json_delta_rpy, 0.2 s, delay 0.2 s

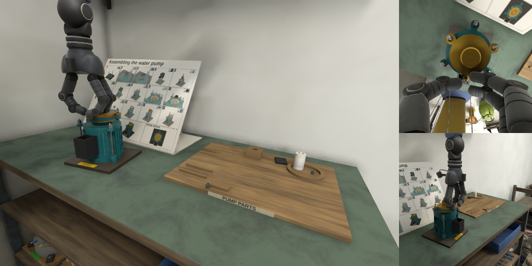R 624 -62 162, 0 0 -100, 7 -100 0, 11, tips 0 -17 158, 15 16 160, -15 16 160. Base. Camera 141 -498 303, 93 20 -30, 22 -97 4

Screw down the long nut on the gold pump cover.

{"arm": {"position": {"x": -0.4, "y": 0.0, "z": -0.9}, "rotation": {"roll": 0.0, "pitch": 0.0, "yaw": 2.2}, "grip": 0.00, "thumb": {"thumb_x": 0.0, "thumb_y": 4.0, "thumb_z": -1.7}, "index": {"index_x": 0.0, "index_y": -3.4, "index_z": -0.7}, "middle": {"middle_x": 0.0, "middle_y": -3.4, "middle_z": -0.7}}}
